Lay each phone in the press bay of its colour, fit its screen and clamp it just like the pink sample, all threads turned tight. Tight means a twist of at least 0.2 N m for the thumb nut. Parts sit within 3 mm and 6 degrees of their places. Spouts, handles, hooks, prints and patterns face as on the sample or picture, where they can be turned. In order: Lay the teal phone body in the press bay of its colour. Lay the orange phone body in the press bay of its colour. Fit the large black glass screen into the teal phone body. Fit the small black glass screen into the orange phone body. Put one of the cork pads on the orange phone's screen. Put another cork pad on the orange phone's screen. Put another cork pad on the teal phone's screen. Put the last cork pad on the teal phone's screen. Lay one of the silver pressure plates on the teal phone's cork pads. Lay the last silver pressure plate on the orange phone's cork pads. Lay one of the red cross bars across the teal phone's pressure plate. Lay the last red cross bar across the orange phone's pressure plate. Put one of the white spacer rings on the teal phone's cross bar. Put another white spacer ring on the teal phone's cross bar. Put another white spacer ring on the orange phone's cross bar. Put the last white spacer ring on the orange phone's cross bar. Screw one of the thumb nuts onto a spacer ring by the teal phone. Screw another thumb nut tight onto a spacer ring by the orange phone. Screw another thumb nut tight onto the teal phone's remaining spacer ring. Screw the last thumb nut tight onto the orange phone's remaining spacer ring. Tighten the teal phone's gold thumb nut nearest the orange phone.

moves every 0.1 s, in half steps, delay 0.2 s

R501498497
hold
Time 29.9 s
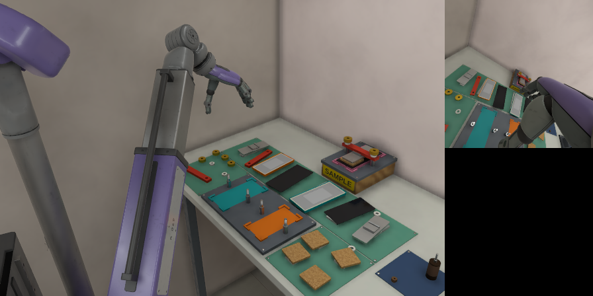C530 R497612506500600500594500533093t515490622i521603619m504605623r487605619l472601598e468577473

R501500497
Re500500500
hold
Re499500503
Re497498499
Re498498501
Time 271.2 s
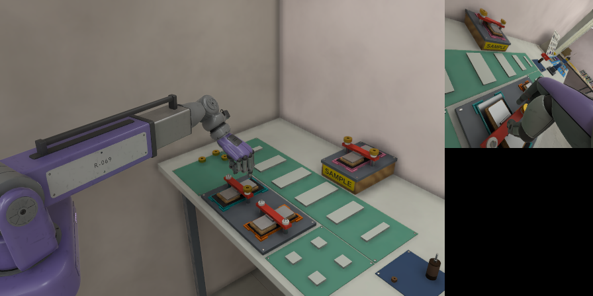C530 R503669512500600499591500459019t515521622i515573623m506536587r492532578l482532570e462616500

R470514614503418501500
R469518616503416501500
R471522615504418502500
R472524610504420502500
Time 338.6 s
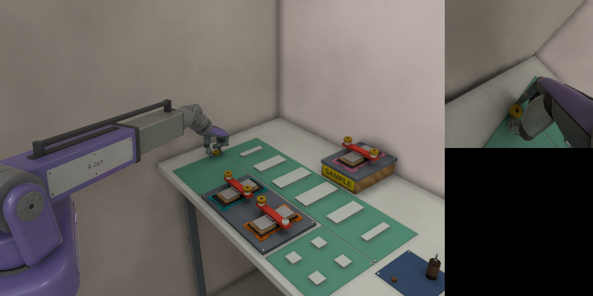C530 R481687571500600500570500571011t515525622i515565622m507536586r492531578l482532570e454632526

Rt500505500
Rt500502499i500504500
Rt500505498i500498499m500500499r500500499
Rt501512497i501490498m500499496r500499496l501500497
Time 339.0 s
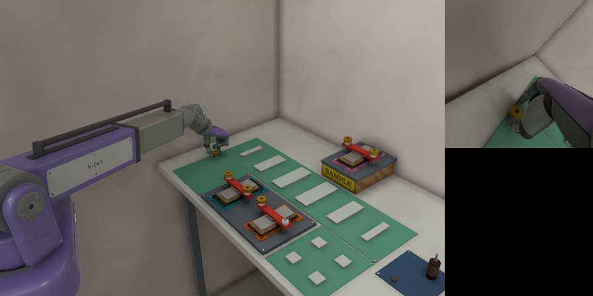C530 R481687571499600500570500571009t515527622i515566623m507536586r492531578l482532570e454632526

Rt501514497i501487498m500498496l502499496
R501494497m500498496r500499496
R501488497m500498496r500499496l502499496
R505478489500496500500t501512496m500499496r500499496l501499496
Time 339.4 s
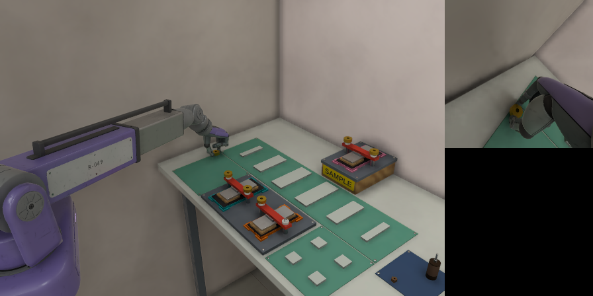C530 R481687571500600500570500571005t515530622i515565623m507534583r492530575l483531567e454632526

R509466475500488500500m500499496r500499496l501499496
R521462445500476500500m500499496r500499496l501500496
R536464414500460500500m500499496r500499496
R547468390500450500500m500499496r500499496l500500498
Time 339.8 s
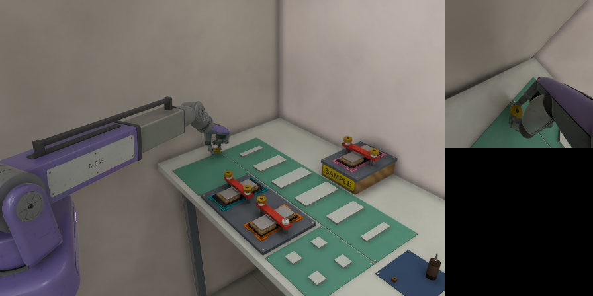C530 R484681566500600500564500577004t515529622i515564622m507533577r492529570l484530561e457627520

R550472380500444500500m500499496r500499496l500500498
R552474379500442500500
R552474379500442500500m500500497r500500497l500501499
R552474376500442500500
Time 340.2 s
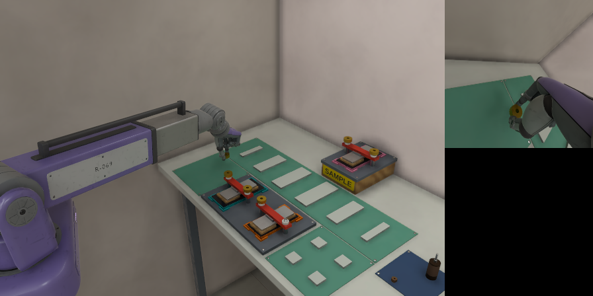C530 R492676546500600500535500594004t515529622i515564622m507532573r492528567l483530558e468623502

R552476376498442501500
R552476376498442501500
R552476376498440501500m500501499r499501498
R552478376498440501500
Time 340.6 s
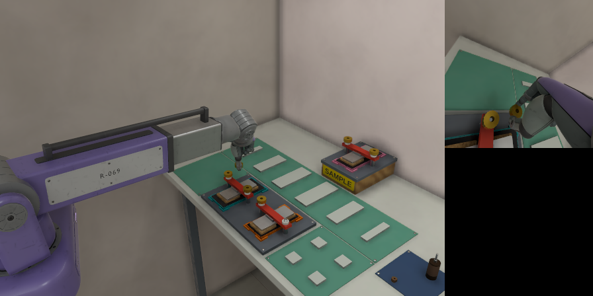C530 R505671518500600501490499599004t515529622i515564622m507532571r492528565l483531557e491618475

R554482375498440501500
R552486376498442501500
R551490375496442501500
R553492374496440501500
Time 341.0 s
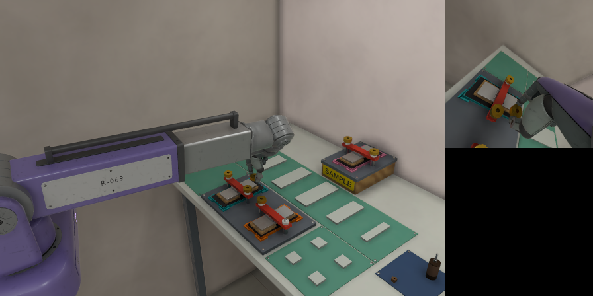C530 R514668496500600501454499589004t515529622i515564622m507533570r492529564l483531557e506616463

R553494374496440501500
R549494389497448502500
R541496406496456501500
R528500431496468501500
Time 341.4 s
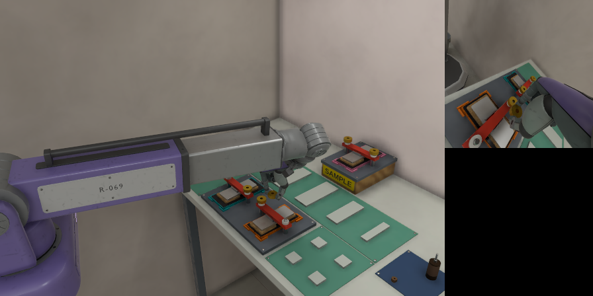C530 R525666471500600501422499563004t515529622i515564622m507533570r492529564l483531557e523614449

R516506458497480499500
R509508477497488499500
R504506488
hold
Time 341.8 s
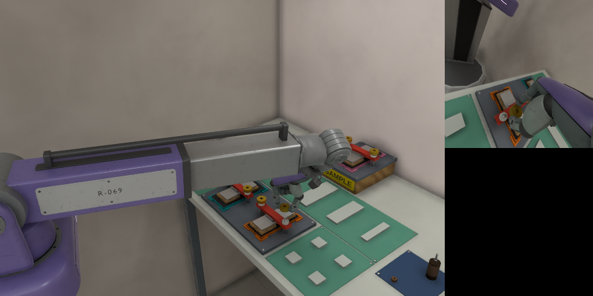C530 R531667459500600501411500546004t515529622i515564622m507533570r492529564l483531557e533615442

hold
R499498498
hold
hold
Rt502514496i501490498l501500500
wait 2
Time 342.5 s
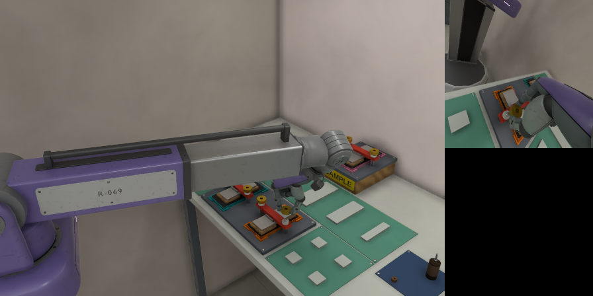C530 R531668458500600500411500545004t515529622i515564622m507533570r492529564l483531557e533615442

R498498497
R497502495
R497508495
R498514497
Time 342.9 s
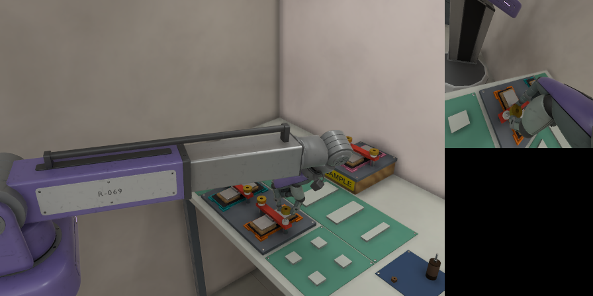C530 R531668458500600500411500545004t515530622i515564623m507533570r492529564l483531556e533615442

R499516498
R499516498
R499514498
R497512499500504500500
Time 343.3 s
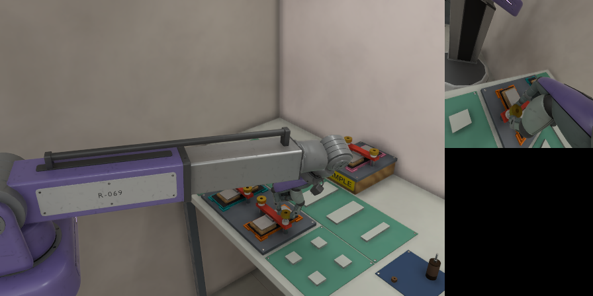C530 R531672457500600500411500545004t515530622i515564623m507533570r492529564l483531556e533619441

R497508499500526500500
R499502498500554500500
R499500498500582500500
R499500498500602500500
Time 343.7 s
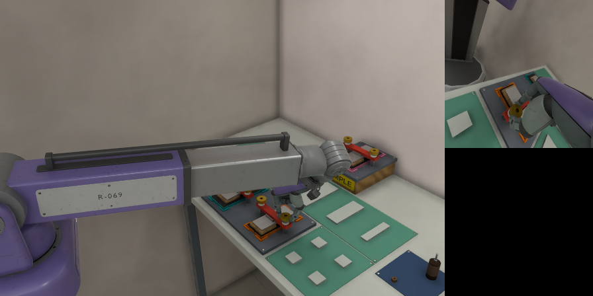C530 R531673457500600499420500560004t515530622i515564623m507533570r492529564l483531556e531620438

R499500498502612499500
R499500498502616499500
R499500498501614497500
R499500498501614497500
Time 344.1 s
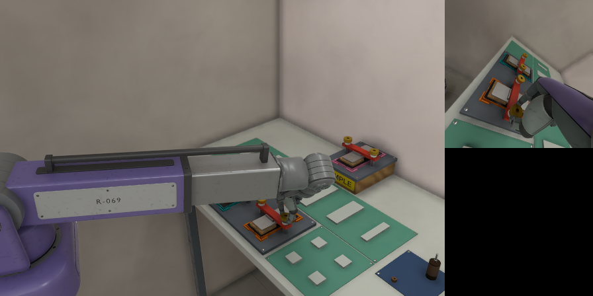C530 R531673457499600499474501596004t515530622i515565623m507533570r492529564l483531556e520620428

R499500498501614497500
R499500498501612497500
R500500500501596497500
R500498500501574497500
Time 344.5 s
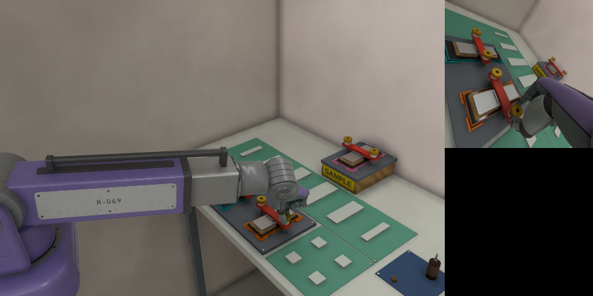C530 R531673457499600499551501586004t515530622i515565623m507533570r492529564l483531556e499619426

R500498500501544497500
hold
hold
hold
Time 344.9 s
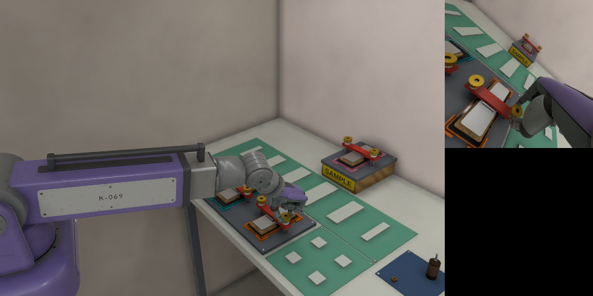C530 R531673458500600500583500555004t514530622i515565623m507533570r492529564l483531556e487619431

R501500497t502507498i501495499r500500499
Rt501500500i500499500r500500499l500500499
Rt500499500i500501500r499500500l499500500
Rr499500500l500500501
Rt500499500i500501500r500500501l501500501
R502498499r501500500l501500500
R511498512t500495500i500505500m500500501r500500501l501500501
R520498527t500492499i499508500m500502505r500500504l500500506
R519500533t501490499i500510500m500501510r499502509l500499507
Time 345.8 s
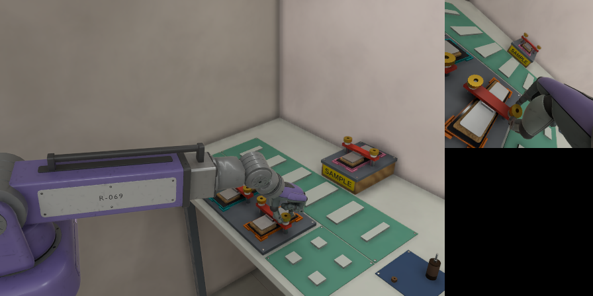C530 R531673457500600500583500555008t514527622i515567623m507533570r492529565l483531556e486619431

R515500531i500507500m499502512l500501507
R519500526t503502499r500502506l500501504
R527500518t501505498m500501503r500501503
R529498505t498506498m500501503r500501503l500501506
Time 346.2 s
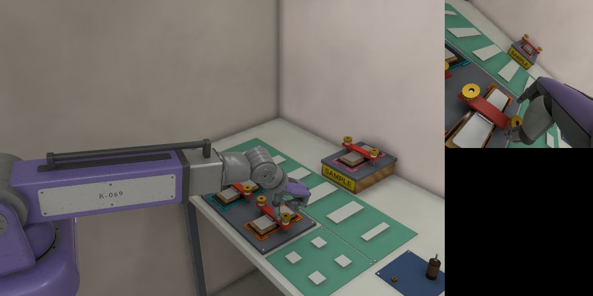C530 R534673463500600500583501555030t515510623i515576623m507534580r491530573l482530563e490619436

R529498490t496507499m500501503r500500503
R524498479t494505499r500500502l500501502
R516498470t492503500m500501502l500501502
R502498467t491499500
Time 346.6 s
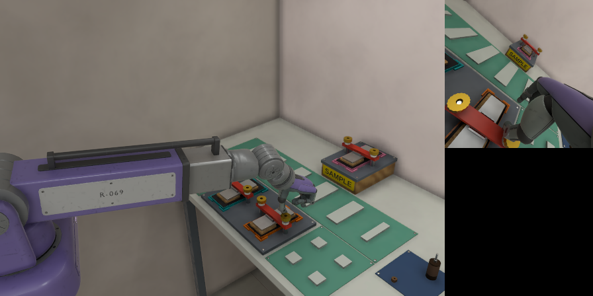C530 R539674465500600500584500555025t522516621i515578623m506535585r491531577l482532569e495620438

R491500468t492496501
R479500476t494493502
R472500483t497491502
R471500495t500490502
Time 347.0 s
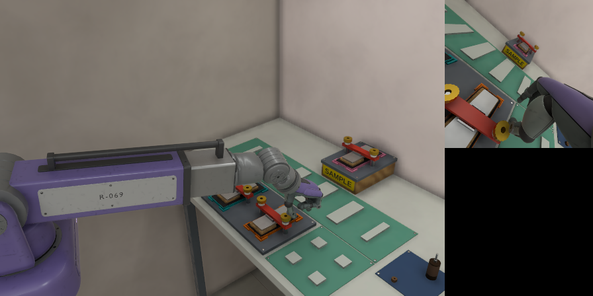C530 R541673460500600500584500555017t513525620i515578623m506536587r491531578l482532570e496619434

R471498507t503492501
R479498519t505495501
R486498526t507499501
R500498529t509501500
